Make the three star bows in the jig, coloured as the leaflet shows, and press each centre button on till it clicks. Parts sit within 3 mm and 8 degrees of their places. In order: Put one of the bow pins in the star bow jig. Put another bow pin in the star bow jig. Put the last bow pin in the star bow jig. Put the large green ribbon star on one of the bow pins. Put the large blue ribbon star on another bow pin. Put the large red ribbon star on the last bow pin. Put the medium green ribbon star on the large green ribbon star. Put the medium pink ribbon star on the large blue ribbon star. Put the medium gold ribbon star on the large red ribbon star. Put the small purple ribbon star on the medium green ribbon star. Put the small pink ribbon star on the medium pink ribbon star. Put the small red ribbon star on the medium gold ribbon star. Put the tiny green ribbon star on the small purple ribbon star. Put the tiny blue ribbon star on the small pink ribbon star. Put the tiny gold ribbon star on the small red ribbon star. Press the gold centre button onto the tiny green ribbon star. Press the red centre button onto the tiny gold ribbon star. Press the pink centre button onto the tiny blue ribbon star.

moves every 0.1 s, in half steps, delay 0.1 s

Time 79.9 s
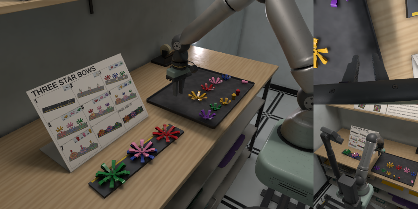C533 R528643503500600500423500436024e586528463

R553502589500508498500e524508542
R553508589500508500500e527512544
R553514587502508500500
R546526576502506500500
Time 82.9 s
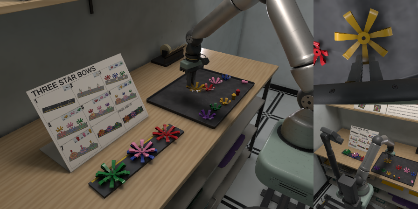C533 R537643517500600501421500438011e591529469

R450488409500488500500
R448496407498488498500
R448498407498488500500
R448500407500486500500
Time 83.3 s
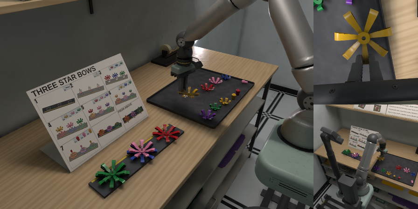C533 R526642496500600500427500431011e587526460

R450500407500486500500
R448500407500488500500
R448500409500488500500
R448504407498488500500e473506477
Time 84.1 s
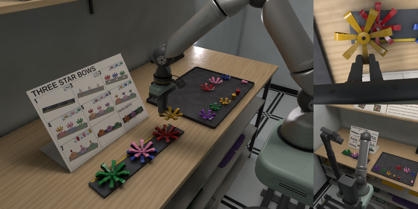C533 R502645455501600500441500419011e574530448

R485526475500498502500
R493518491
hold
hold
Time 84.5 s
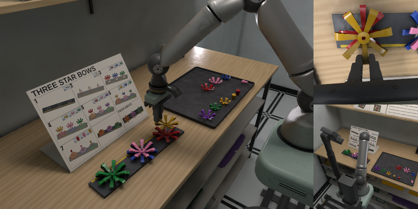C533 R501648453500600500441500419011e571531447

hold
R500512502
R500526502500500498500
R500532500
R500532500
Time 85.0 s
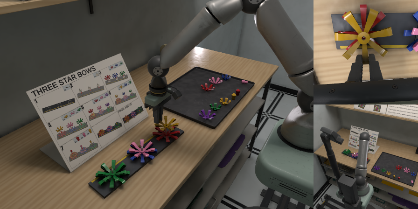C533 R501652453501600500441500419011e568534448

R502528500
R500522500
R500512500
hold
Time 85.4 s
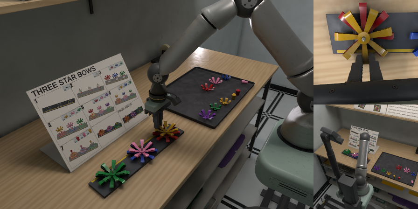C533 R501657453501600500441500419011e566536448

hold
hold
R500500500500500500510
hold
hold
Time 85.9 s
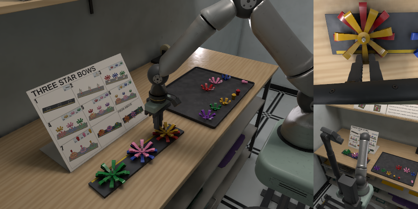C533 R501657453501600500441500419022e566536448

hold
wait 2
R500480500
R506460503500502500503
R526448517500504500500
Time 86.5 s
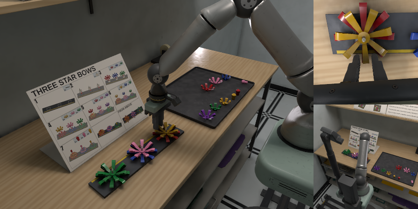C533 R501654453500600500441500419021e568534447

R548448533500508500500
R567458547500514500500
R576476553500518500500
R580488556500520500500
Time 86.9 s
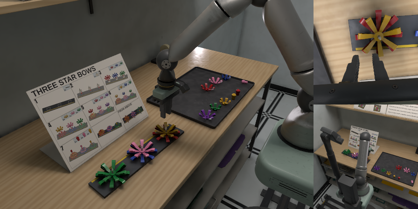C533 R513644461500600500435500424024e581525448

R582494556500522500500
R582500556500522500500
R580504556500522500500
R580508556500522498500
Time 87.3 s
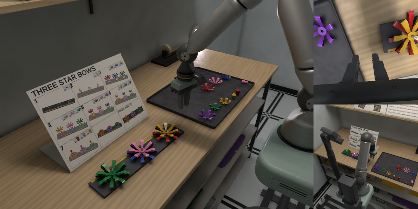C533 R532644473500600500423500436024e592520449

R580514554500520498500
R569526547500518500500
R556536539500514500500
R535540525500508500500
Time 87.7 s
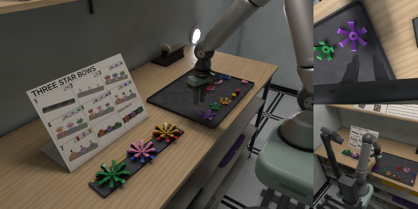C533 R548648484500600500414500448024e596519454

R513534511
R502520502
hold
hold
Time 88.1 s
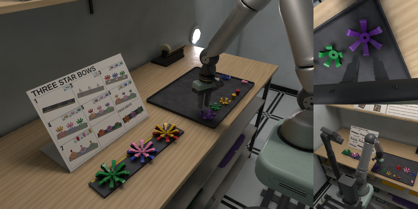C533 R551654486500600500413500450024e594521456

hold
R500514498500502498500
R500528498
R498530500
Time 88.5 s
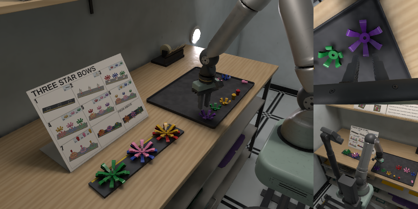C533 R551656486500600500413500451024e591523458

R500522500
R500512500
hold
hold
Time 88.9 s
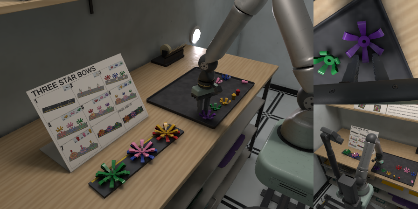C533 R551660486500600500413500451024e589524459

R500500500500500500482
hold
hold
hold
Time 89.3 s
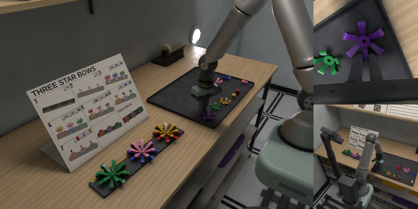C533 R551660486500600500413500451011e589524459

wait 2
R500476500
R498450496
R484430482500498500500
R465424467500496500500
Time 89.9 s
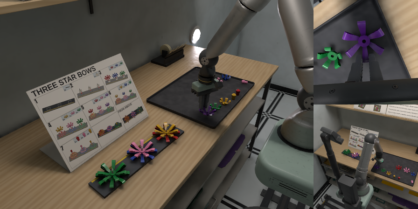C533 R548648484500600500413500450011e595520454

R446438447500494500500
R433458434500492500500
R424478427500490500500
R422490424498490500500e467510489
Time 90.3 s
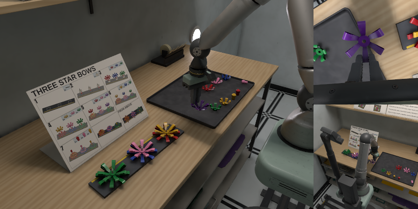C533 R535640471500600501416500445011e594518445

R420498424498490500500e459514494
R420500426500488500500
R422500424500488500500
R422500424500488502500
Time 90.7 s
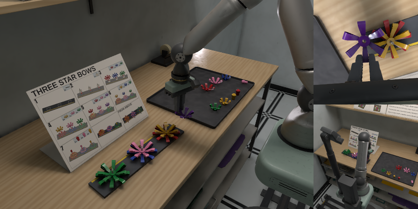C533 R517640454501600500421501439011e584521443

R422500424500488502500
R422500424500488500500
R424500423500488500500
R422500424498488500500
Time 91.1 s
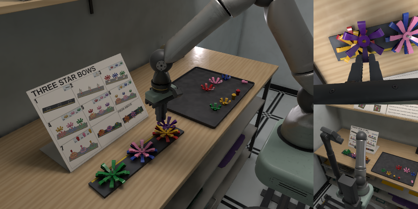C533 R499640438501600500427501431011e572528438

R422500424498488500500
R422502426500488502500
R422502424500488502500
R422500424500490500500
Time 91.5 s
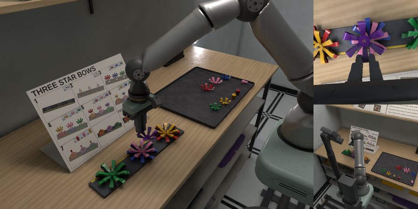C533 R479640419501600500435501424011e560538432

R422502424500490500500
R424506423500490502500
R428512429500492502500
R435518436500494500500
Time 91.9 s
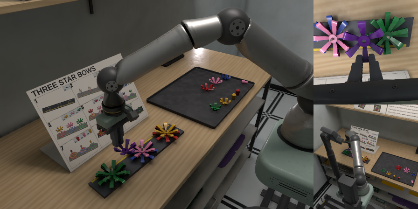C533 R464641405501600500439501420011e547553423

R455526456
R478528478498498502500
R491516493
hold
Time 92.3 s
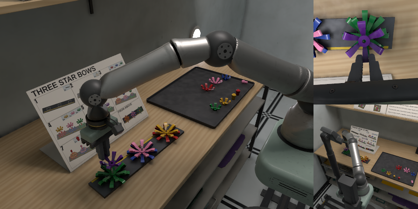C533 R458646398500600500441500419011e542563419

hold
hold
R500510502502500500500
R500522502
R500528500
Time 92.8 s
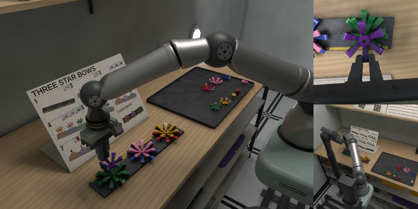C533 R458649398500600500441501419011e542564418

R500526500
R500522500
R500518500
R500510500
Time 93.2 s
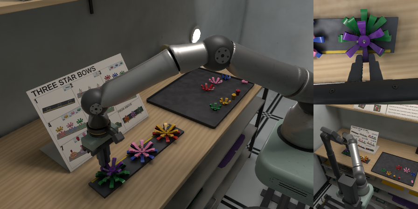C533 R458654398501600500441501419011e541566418

hold
hold
R498500500500502500510
hold
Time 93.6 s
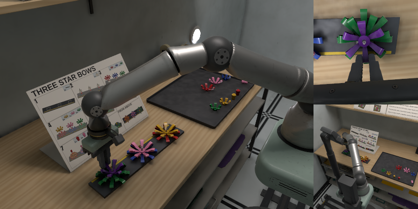C533 R458654398500600500440501420018e541566418

R500500500
hold
hold
hold
R502478504
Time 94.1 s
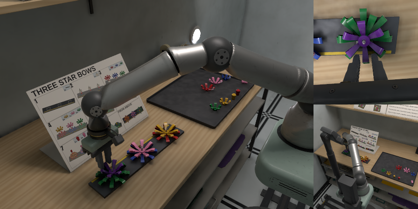C533 R458654398500600500440501420021e541566418

R507458511500498500503
R526454540e524448534
R545464568500498500500
R555474583500496500500
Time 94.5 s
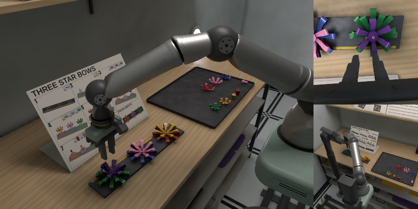C533 R463645407500600501441500419024e546555424

R559486584500496498500
R559496588500494498500
R559498588500494500500
R559500588500494500500
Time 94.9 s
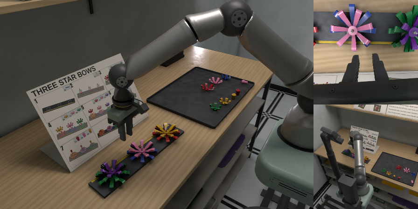C533 R477643426500600500445500417024e556542435

R559500588500494498500
R559500588500494498500
R559498588500494500500
R559500590500492500500
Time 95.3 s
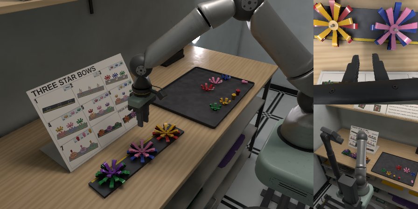C533 R492643448500600500450500414024e566535445

R559500590500492500500
R559500588500492498500e541482544
R559500586500492498500e540486542
R559500588500492500500e540486538
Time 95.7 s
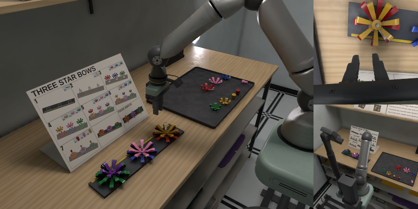C533 R504644465500600500454500411024e575530454

R557498589500492500500
R559500590500492500500
R559502590500492500500
R559500588502492500500
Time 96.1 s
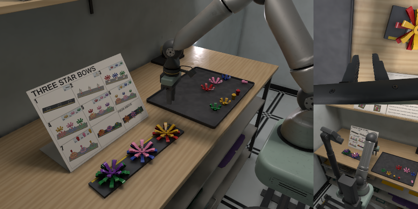C533 R518643485500600500460500408024e584528462

R559500588502492500500
R559500588500492500500
R559500588500494498500
R559500588500494498500
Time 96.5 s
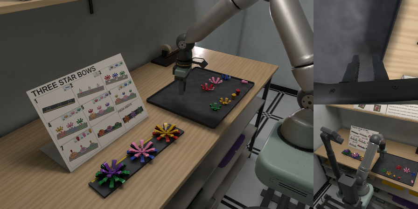C533 R532643505500600500466500406024e592528469

R559500588500492500500
R559500588500492500500
R557500589500492500500
R559500588500494500500
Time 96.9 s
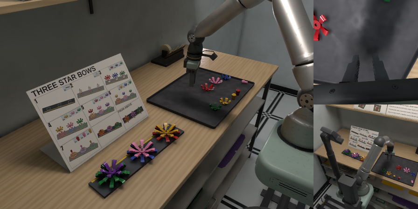C533 R545643524500600499472500404024e599530477

R559500590502494500500e536518541
R559500590502494500500
R559502588500494500500
R559506588500494500500
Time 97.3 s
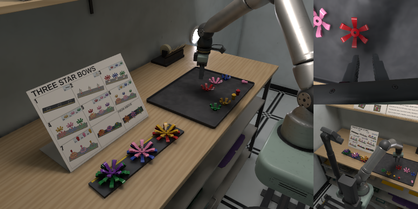C533 R561644546500600500477500403024e607535486

R557514587500496500500
R552526579500496500500
R545538566
R528540541502498500500
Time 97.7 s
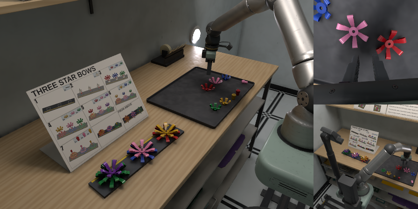C533 R572650562500600499479499402024e612543496

R510536517
R502520504
hold
R500500500
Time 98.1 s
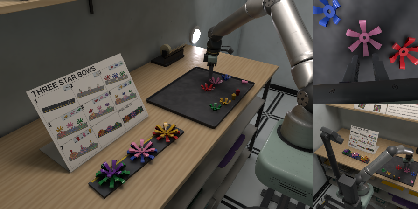C533 R573654563500600500480500402024e612546498

hold
hold
hold
R500516498
R502528498
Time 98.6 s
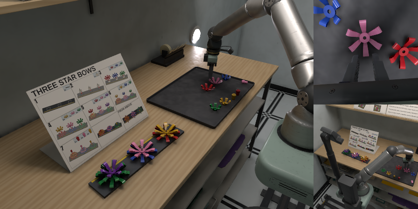C533 R572654563500600500480500402024e611547498

R500530500
R500522500
R500512500
R500504500
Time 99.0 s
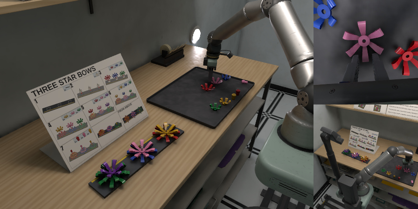C533 R573660563500600500480500402024e611549500

hold
R500500500500500500482
R500500500
hold
hold
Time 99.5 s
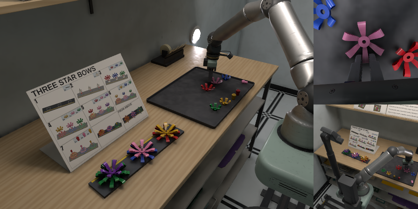C533 R573660563500600500480500402011e611549500

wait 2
R500480500
R498456496
R488432483
R478424466500502500500
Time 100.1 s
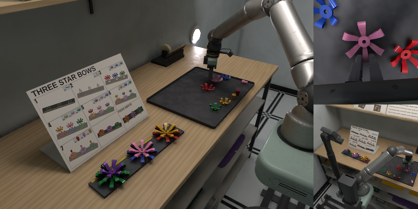C533 R572654562500600500480500402011e611544496

R464434443498504500500
R453454428498506500500
R448474419500506500500
R445488413500506500500
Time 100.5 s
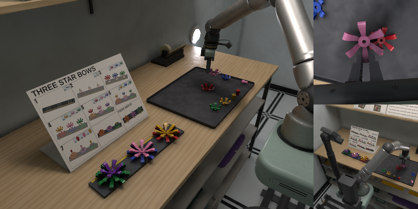C533 R563641549500600500476500403011e608534485

R445496413498506500500
R443498413498508500500
R445500413500508500500
R445500413500508500500e476484466
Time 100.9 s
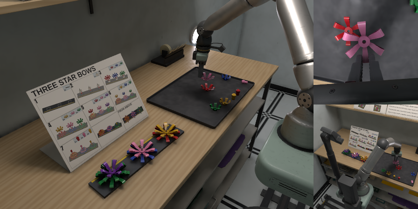C533 R550640530500600500471500404011e602529476

R445500413500508500500e477488470
R443500413500508500500
R443500413498508500500
R445500413498510500500
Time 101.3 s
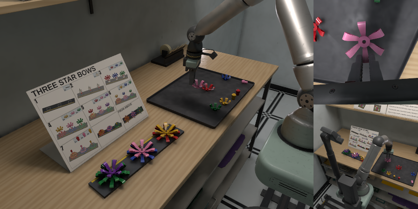C533 R536640508500600500464500407011e596526469

R445500413500510500500
R443500413500508500500
R445500413500508500500
R445500413500510500500
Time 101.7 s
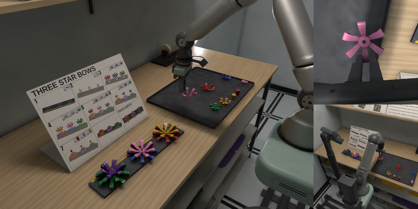C533 R524640492500600500459500409011e589525461

R445500413498510500500
R445500413498508500500
R445500413500508500500
R443500411500508500500
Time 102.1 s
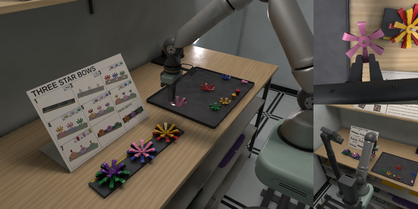C533 R510640470500600500451500413011e581527454

R443500413500508500500
R445500413500508500500
R445500413500508502500
R445500413500506502500
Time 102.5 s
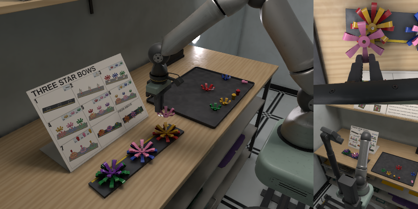C533 R499640453500600500447500416011e572530446

R445502413500506500500e459526472
R445506415498506500500e457530472
R448512421498506500500e458532466
R454518428e460532466
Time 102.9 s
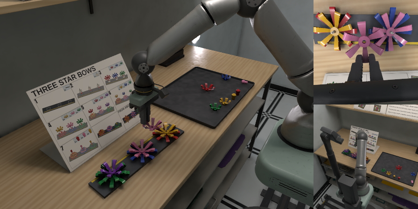C533 R486641434500600500442500418011e562537439

R471526453500502502500e470528477
R486528477e481520490
R495516492e490510497
R498504498500500500500e496502498
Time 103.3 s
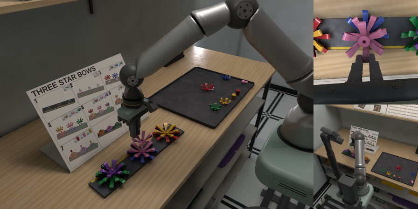C533 R480646425500600500441500419011e557541436

Re498500500
hold
R502502500
R502510500
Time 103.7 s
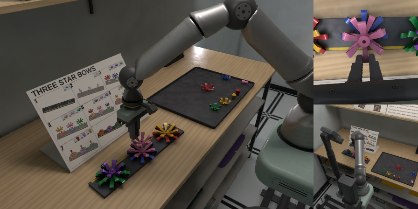C533 R481647425500600500441500419011e557541436

R500518500502502500500
R500526500
R500528500
R500524502
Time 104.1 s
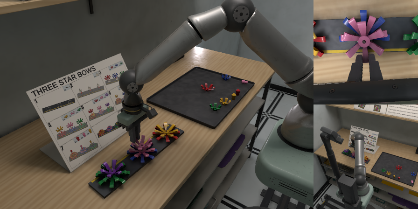C533 R481652425500600501440501420011e555543436

R500516500
R500510500
hold
R500500500
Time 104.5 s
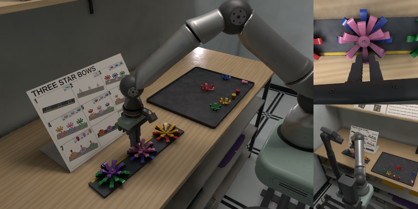C533 R481654425500600501440501420011e554544436

hold
R500500500500500500510
hold
hold
hold
